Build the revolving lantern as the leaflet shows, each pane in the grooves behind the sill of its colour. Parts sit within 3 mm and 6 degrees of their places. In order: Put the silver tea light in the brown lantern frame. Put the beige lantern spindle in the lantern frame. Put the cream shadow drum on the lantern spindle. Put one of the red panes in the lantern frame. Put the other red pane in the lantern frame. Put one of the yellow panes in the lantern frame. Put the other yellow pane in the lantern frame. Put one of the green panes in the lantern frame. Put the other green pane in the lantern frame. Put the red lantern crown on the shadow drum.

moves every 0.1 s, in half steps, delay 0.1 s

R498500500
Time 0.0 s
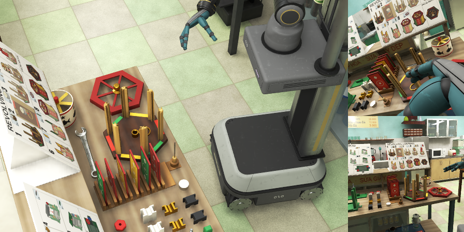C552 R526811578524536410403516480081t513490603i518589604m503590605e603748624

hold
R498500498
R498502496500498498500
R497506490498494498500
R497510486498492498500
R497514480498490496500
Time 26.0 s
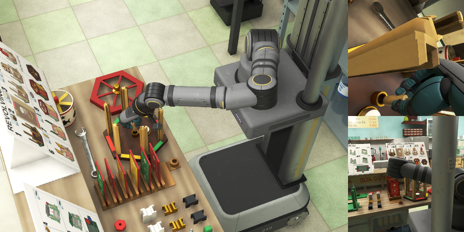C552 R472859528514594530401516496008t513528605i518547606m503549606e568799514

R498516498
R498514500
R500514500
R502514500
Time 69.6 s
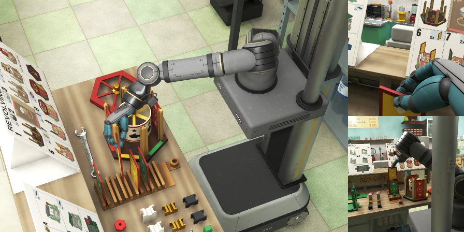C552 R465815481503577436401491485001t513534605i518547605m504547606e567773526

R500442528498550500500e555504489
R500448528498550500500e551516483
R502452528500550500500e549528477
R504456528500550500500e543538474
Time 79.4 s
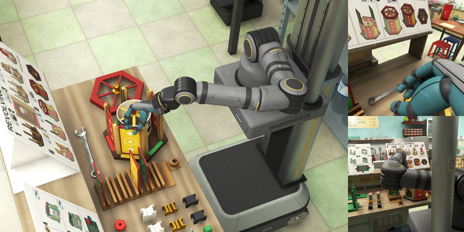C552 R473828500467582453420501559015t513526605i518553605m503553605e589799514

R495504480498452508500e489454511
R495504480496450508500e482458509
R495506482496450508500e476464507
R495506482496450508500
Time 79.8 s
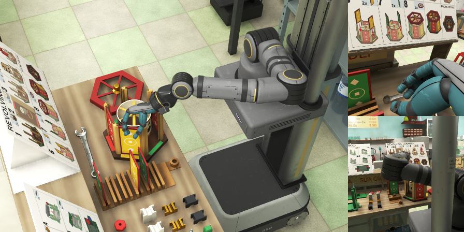C552 R473829496477580445407499536015t513526605i518553605m503553605e587793516

R495508482496452508500
R495508482496452508500
R495508484496450506500
R495508484496450506500
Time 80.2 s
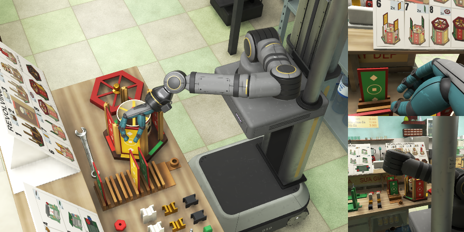C552 R473830493490578439401495511015t513526605i518553605m503553605e581790516

R495510486496450504500
R497510486496450504500
R497510486496452502500e438502503
R497512488496454502500e440506505
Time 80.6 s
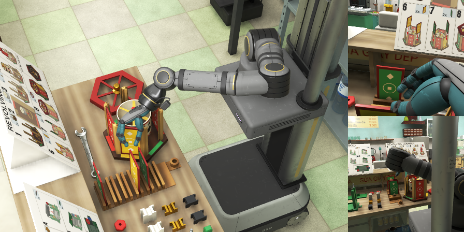C552 R473832490505577437402492484015t513526605i518553605m503553605e572789516

R499518484496464502500e454512503
R503524480498476500500
R503520482498486500500
hold
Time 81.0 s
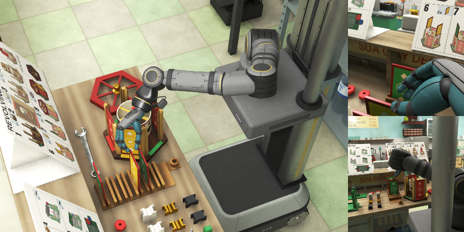C552 R474835487516576438407491465015t513526605i518553605m503553605e566791516

hold
hold
hold
R502510492
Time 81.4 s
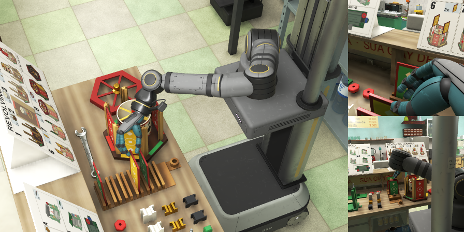C552 R474836486517576438407491464015t513526605i518553605m503553605e566791516

R503522484
R507532476
R507532476
R503522482
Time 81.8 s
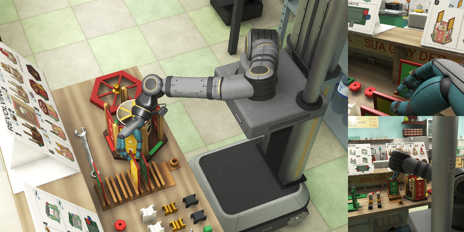C552 R475840483517576438407491464015t513526605i518553605m503553605e566793516

R501512490
hold
Rt500503500i500497500m500498500
Rt500505500i500495500m500495500
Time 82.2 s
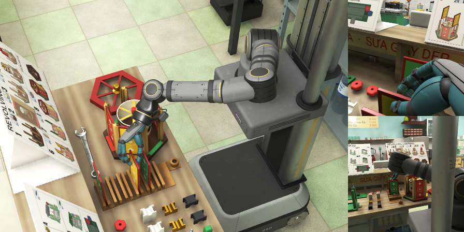C552 R475841482517576438407491464015t513526605i518553605m503553605e566793515

Rt500505500i500495500
Rt499505500i500494500m500495500
Rt499505500i500494500m500495500
Rt500505500i500494500m500495500
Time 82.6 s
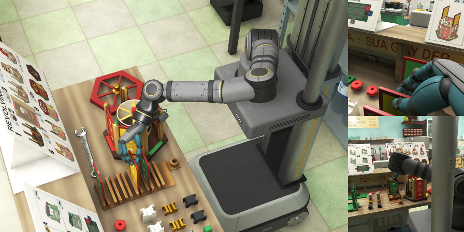C552 R475841482517576438407491464003t513531605i518547606m503547605e567793515

Rt500501499i500499499m500495500
Rt500505498i499496498m500499499
Rt500509497i499495498
hold
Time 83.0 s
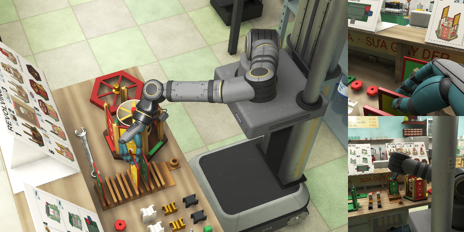C552 R475841482517576438407491464002t513531605i518546606m503546605e567793515

hold
R500476502t501507498m501498499
R500452502e508484504
R500416502e511468509
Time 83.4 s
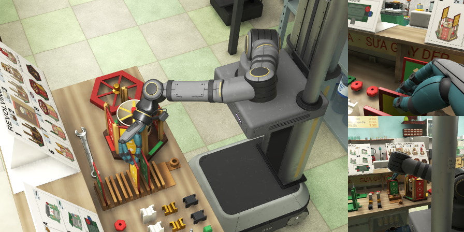C552 R475840482517576438407491464001t513533605i518546606m503547605e567793515

R498394502500504500500e515462511
R496388508500516500500e527460513
R495396514500530500500e541468510
R493408518500540500500e550478505
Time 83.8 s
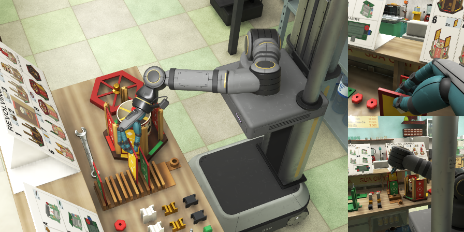C552 R475825482515577437406491467001t513533605i518546606m504547605e569788517

R493414522498546500500e552486503
R493422526500548500500
R494426532500550500500
R494430536500550500500
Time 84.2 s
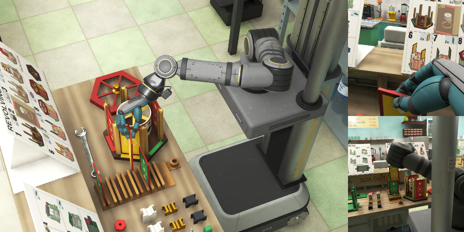C552 R473810486497577436400492495001t513533605i518546606m504547605e578785518

R494434540500550502500
R496440544500550502500
R499444548500550502500
R499450554498550500500e520528491
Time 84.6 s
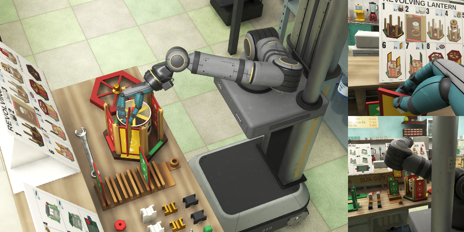C552 R472800493479577439403491522001t513533605i518546606m504547605e584786518

R499454556498550500500
R499458560500550500500
R501462562500550500500
R502468564500550500500
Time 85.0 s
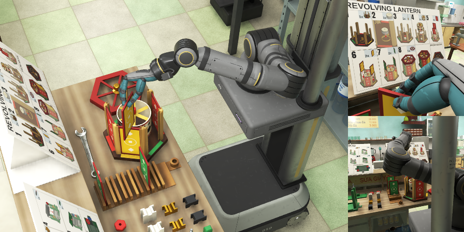C552 R472793502464576446412491547001t513533605i518546606m504547605e586791516

R502472566500550500500
R502476568500550500500
R504480570500550500500
R504484572500550500500
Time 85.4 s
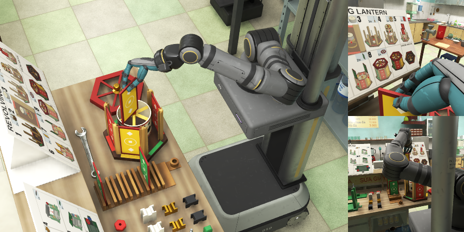C552 R472790511452576456426491566001t513533605i518546606m504547605e585794515

R504488574500550500500e475534489
R504492574502550500500e469536490
R504496574502550500500
R506498572502550500500
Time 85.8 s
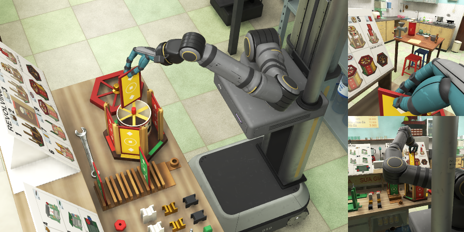C552 R472788523442576471446491584001t513533605i518546606m504547605e581799513

R506502572500550500500
R506506572500550500500
R506512570500550500500
R506516566500550500500
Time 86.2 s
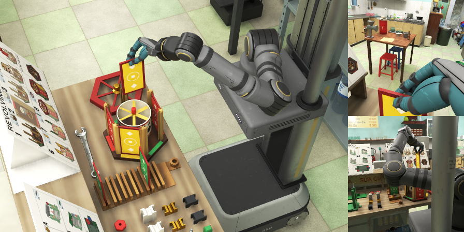C552 R474789536436576490474491596001t513533605i518546606m504547605e575804512

R505520562500550500500
R505526554500548500500
R505530546500546500500
R504536534500538500500
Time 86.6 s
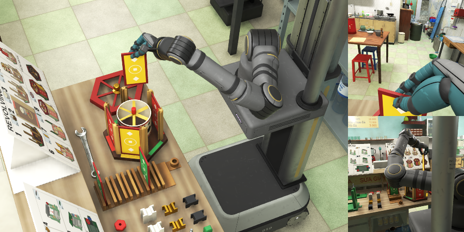C552 R474792544435576505497491600001t513533605i518546606m504547605e571807512

R501536520500528500500e480532501
R501528512e488524501
Re492516500
hold
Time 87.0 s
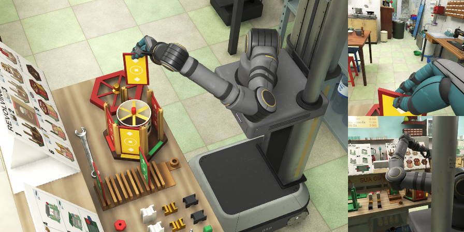C552 R475797548436576515512491599001t513533605i518546606m504547605e567812512

hold
R498500500500500498500
hold
hold
hold
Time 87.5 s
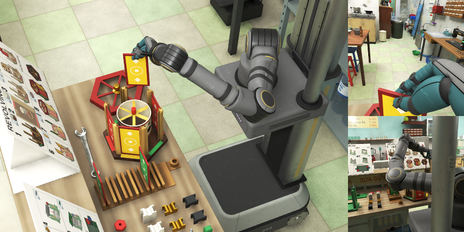C552 R475797548437576515512491599001t513533605i518546606m504547605e566812512

R500504502498504502500
R500508502496508504500
R498512500496512504500
R498512500496512504500
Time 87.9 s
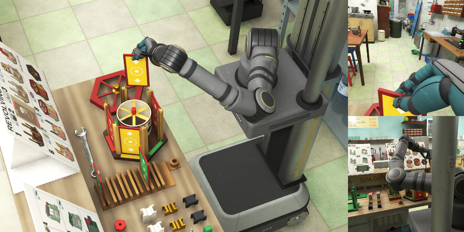C552 R475798548436575516516492598001t513533605i518546606m504547605e566813512

hold
hold
hold
hold
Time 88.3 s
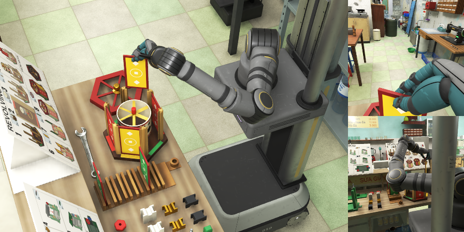C552 R475799548436575518519493598001t513533605i518546606m504547605e566814512

R498506502
R498512502498502500500
R498516502
R498516502
R500512502
